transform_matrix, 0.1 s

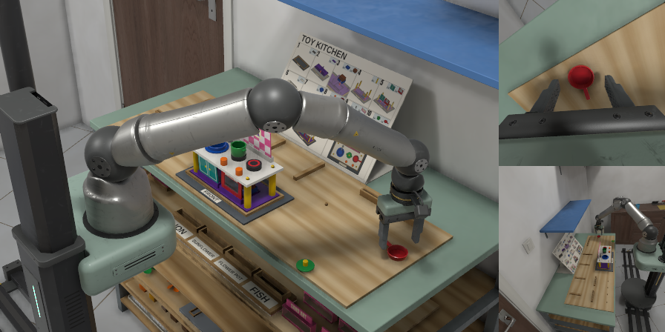R 527 -388 60, 0 0 -100, -91 40 0, 70. Base. Camera -540 -1154 1094, 53 65 -55, 77 -64 0
matrix: -0.404 -0.915 0.004 0.527 -0.915 0.404 -0.002 -0.388 0.000 -0.005 -1.000 0.060; gripper: 0.070
base: 0.000 0.000 0.000

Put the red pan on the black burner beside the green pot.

matrix: -0.388 -0.922 0.004 0.529 -0.922 0.388 -0.002 -0.387 0.000 -0.005 -1.000 0.052
